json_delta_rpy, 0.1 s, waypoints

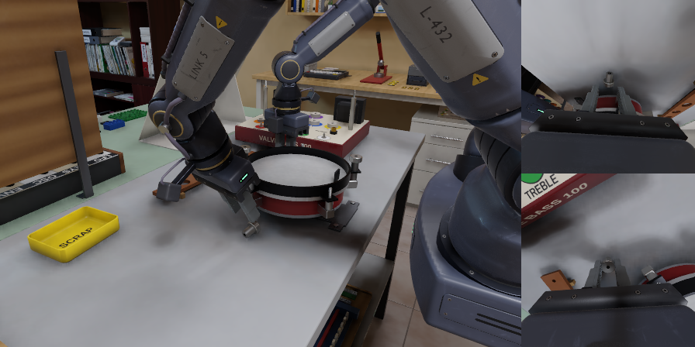R 517 -138 31, -1 -1 -100, -95 32 1, 23. L 438 182 60, -12 -46 -88, 97 -26 0, 34. Base. Camera 142 644 369, 45 -80 -40, -87 -50 1

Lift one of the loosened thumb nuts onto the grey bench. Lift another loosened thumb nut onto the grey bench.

{"right": {"position": {"x": -0.3, "y": -0.2, "z": 1.0}, "rotation": {"roll": 0.2, "pitch": 0.1, "yaw": 0.4}, "grip": 0.13}, "left": {"position": {"x": -0.2, "y": -2.3, "z": -6.6}, "rotation": {"roll": -0.2, "pitch": -0.1, "yaw": -1.3}}, "base": {"forward": -0.4, "left": 0.0, "turn_left": 0.0}}
